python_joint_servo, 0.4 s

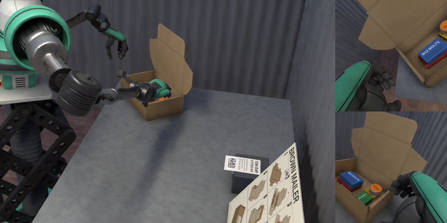R joints 31 86 -56 124 78 -6 14, 427 -193 910, 16 48 -86, 87 35 35, 63, tips 15 8 125, 21 86 125, 4 86 125, -13 86 121, -28 88 109. L joints 19 37 -24 134 24 -99 39, 409 160 933, -9 1 -100, -100 4 9, 30, tips 15 -25 124, 21 -69 125, 4 -69 125, -12 -70 121, -28 -72 109. Torso joints 286. Base. Camera -170 -1472 1727, 39 75 -53, 90 -44 4
right.servo_j([0.535, 1.495, -0.983, 2.162, 1.362, -0.110, 0.249])
right.gripper.move(0.063)
right.move_thumb(0.015, 0.008, 0.125)
right.move_index(0.021, 0.086, 0.125)
right.move_middle(0.004, 0.086, 0.125)
right.move_ring(-0.013, 0.086, 0.121)
right.move_little(-0.028, 0.088, 0.109)
left.servo_j([0.339, 0.639, -0.427, 2.332, 0.424, -1.723, 0.680])
left.gripper.move(0.030)
left.move_thumb(0.015, -0.025, 0.124)
left.move_index(0.021, -0.069, 0.125)
left.move_middle(0.004, -0.069, 0.125)
left.move_ring(-0.012, -0.070, 0.121)
left.move_little(-0.028, -0.072, 0.109)
torso.move(0.286)
base.move(0.000, 0.000, 0.000)

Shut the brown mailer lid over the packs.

right.servo_j([0.464, 1.397, -0.861, 2.017, 2.041, -0.175, -0.334])
right.move_thumb(0.015, 0.008, 0.124)
right.move_ring(-0.013, 0.087, 0.121)
right.move_little(-0.027, 0.088, 0.109)
left.move_index(0.021, -0.070, 0.125)
